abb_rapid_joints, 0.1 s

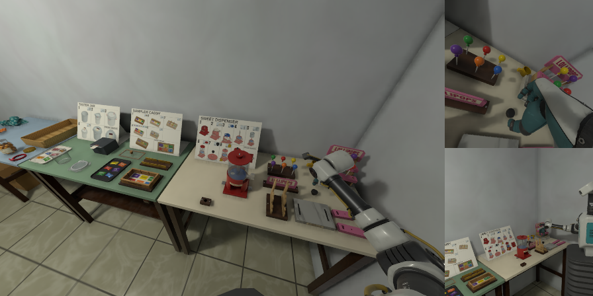R joints 9 57 88 31 -70 46, 452 -615 125, 0 1 -100, 71 -70 -1, 33, tips 15 13 124, 15 80 125, 7 44 74, -10 40 66, -21 39 60. Torso joints 364. Base. Camera 89 -30 681, 78 -22 -59, -27 -96 0
MoveAbsJ [9.0,57.0,87.9,31.1,-69.6,46.3], vmax, fine, tool0;
g_MoveTo 33.4;
Set_thumb [15.0,13.4,124.3];
Set_index [14.7,79.8,125.5];
Set_middle [6.6,43.9,73.8];
Set_ring [-9.6,39.9,65.9];
Set_little [-20.9,38.8,59.7];
Set_torso [363.8];
Set_base [0.0,0.0,0.0];

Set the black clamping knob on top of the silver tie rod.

MoveAbsJ [9.0,54.9,79.3,30.3,-62.1,41.9], vmax, fine, tool0;
g_MoveTo 33.6;
Set_thumb [15.1,13.0,124.2];
Set_index [14.7,79.7,125.5];
Set_middle [6.6,44.0,73.6];
Set_ring [-9.7,40.0,65.5];
Set_little [-20.7,38.7,59.7];
Set_base [0.1,0.1,0.0];
